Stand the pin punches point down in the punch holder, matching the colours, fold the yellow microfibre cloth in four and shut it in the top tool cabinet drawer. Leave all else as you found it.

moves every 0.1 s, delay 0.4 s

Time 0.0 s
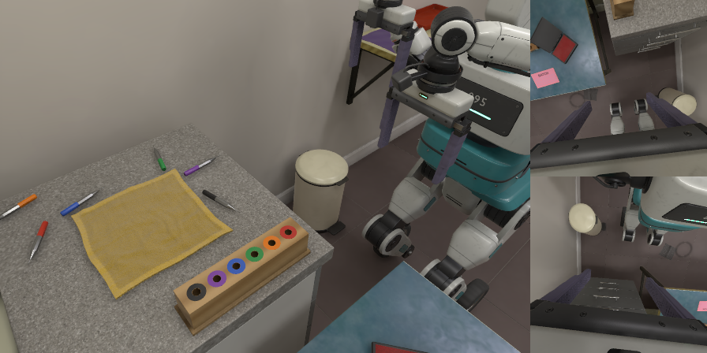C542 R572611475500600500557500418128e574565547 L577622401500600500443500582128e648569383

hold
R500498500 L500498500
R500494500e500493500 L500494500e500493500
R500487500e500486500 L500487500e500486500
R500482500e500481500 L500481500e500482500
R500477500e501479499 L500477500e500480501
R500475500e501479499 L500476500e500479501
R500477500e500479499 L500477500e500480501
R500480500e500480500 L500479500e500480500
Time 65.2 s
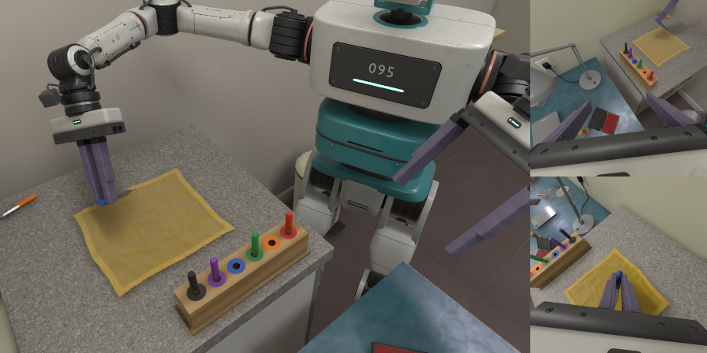C542 R429629379520579443405530508012e442578488 L559598343441579485475500597128e672560357

R537489482485489498500
R537490482486490498500
R537490483486490498500
R535491484485490498500
R533492485485490498500
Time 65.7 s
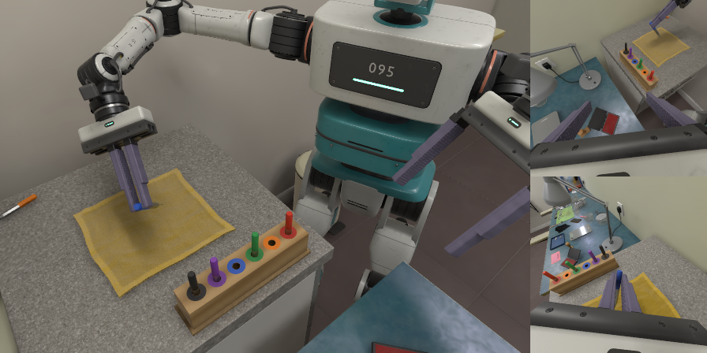C542 R451622368536560429407531480012e442579489 L559598344441579485475500597128e672560357

R531493486485490498500
R530494487485490499500
R528494489486489499500
R526495490486489499500
R523496491485490498500
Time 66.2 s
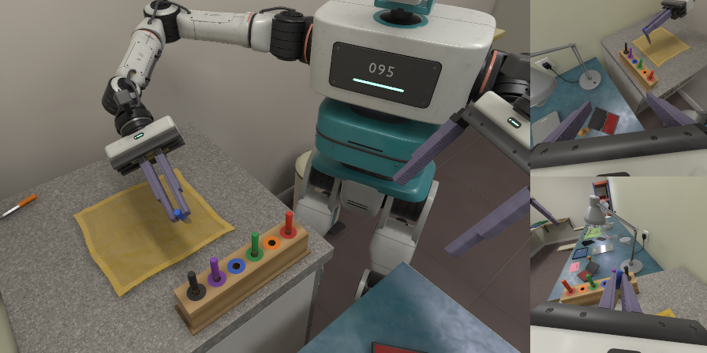C542 R471617359552538423415526455012e441583484 L559598344441579485475500597128e672560357

R520497493485490498500e499513480
R517499495486490499500e500513480
R514500496487491499500
R510502498490494499500
R506502499493497499500
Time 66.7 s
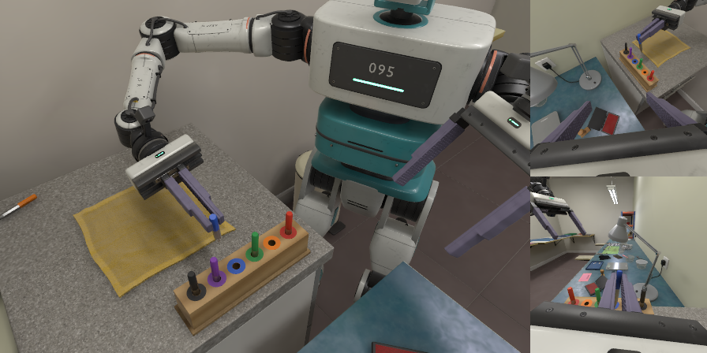C542 R485615353568515428426513433012e440590474 L559598343441579485475500597128e672560358

hold
R501500500499499500500
hold
hold
R500502500
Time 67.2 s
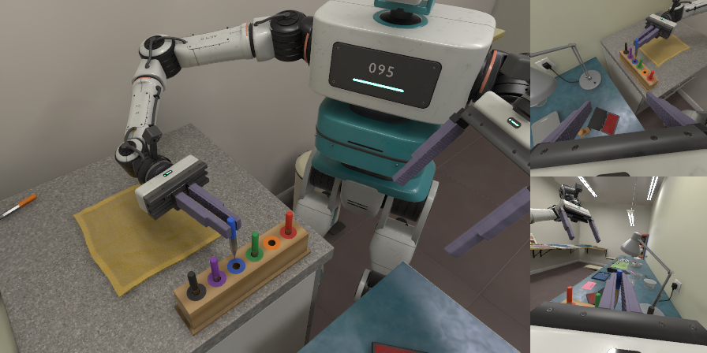C542 R491615351576500435435500424012e440596468 L559598343441579485475500597128e672560357

R499505500501500500500
R499509500
R500514500
R500517500
R499518499
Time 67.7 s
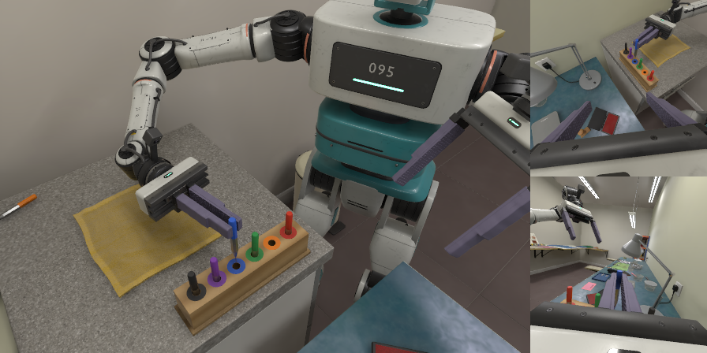C542 R491616351577500436436500423012e440597468 L559598344441579485475500597128e672560357

R500519500
R500519500
R500518500
R500516500
R500511500
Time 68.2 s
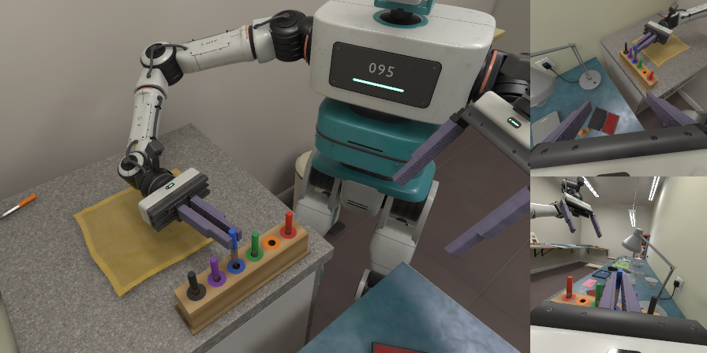C542 R490625351577500436436500423012e441601466 L559598343441579485475500597128e673560358

R500506500500500500513
hold
hold
hold
hold
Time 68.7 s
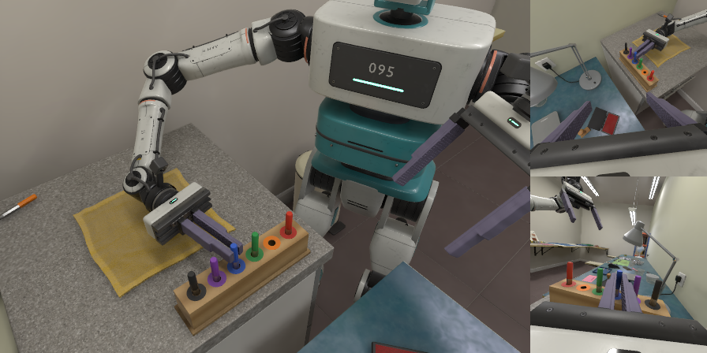C542 R491633351577500436436500423012e442605464 L559598343441579485475500597128e672560357

hold
R499500501
R497497503
R493492506501500501507
R485487511502502501500
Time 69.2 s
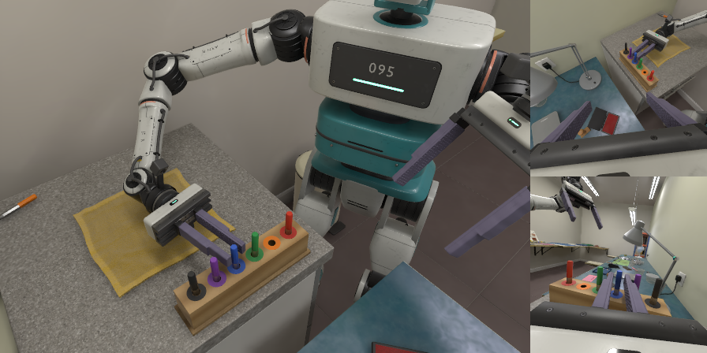C542 R490633351577500436436500423025e442605464 L559598344441579485475500597128e672560357

R478485514504505500500
R474486515507509500500e497478531
R471490516509512501500
R467494517510514502500
R463497518511514502500
